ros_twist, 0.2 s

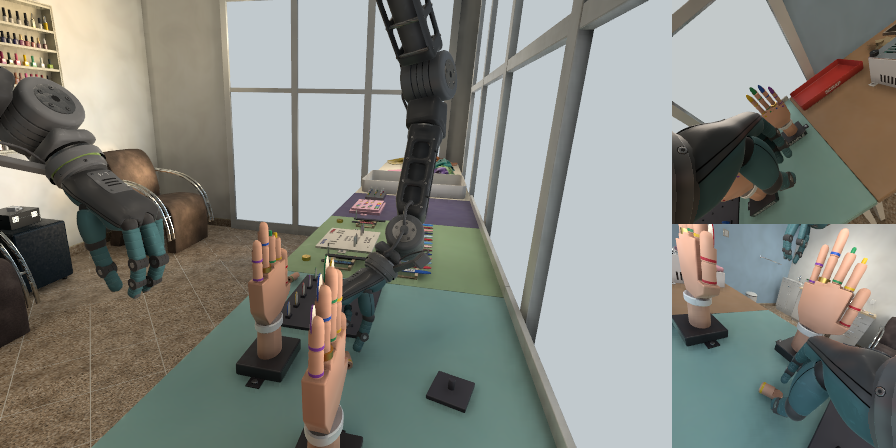R -63 -135 29, -20 25 -95, 48 87 13, 15, tips 16 26 124, 15 67 125, 7 44 67, -10 41 60. L -8 183 217, -6 -2 -100, 84 54 -6, 21, tips 15 -29 124, 24 -65 126, 6 -65 125, -10 -40 66. Camera -503 283 425, 72 -63 -28, -66 -75 2

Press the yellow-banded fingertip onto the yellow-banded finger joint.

right_twist: {linear: {x: 0.013, y: -0.001, z: 0.059}, angular: {x: -0.45, y: -0.35, z: -0.04}}
right_gripper: {position: 0.016}
right_thumb: {thumb_x: -0.001, thumb_y: 0.005, thumb_z: 0.000}
right_index: {index_x: 0.000, index_y: 0.000, index_z: 0.000}
right_middle: {middle_x: 0.000, middle_y: 0.000, middle_z: 0.000}
right_ring: {ring_x: 0.000, ring_y: -0.001, ring_z: 0.010}
left_twist: {linear: {x: 0.000, y: 0.000, z: 0.000}, angular: {x: 0.00, y: 0.00, z: 0.00}}
left_gripper: {position: 0.021}
left_thumb: {thumb_x: 0.000, thumb_y: 0.000, thumb_z: 0.000}
left_index: {index_x: 0.000, index_y: 0.000, index_z: 0.000}
left_middle: {middle_x: 0.000, middle_y: 0.000, middle_z: 0.000}
left_ring: {ring_x: 0.000, ring_y: 0.000, ring_z: 0.000}
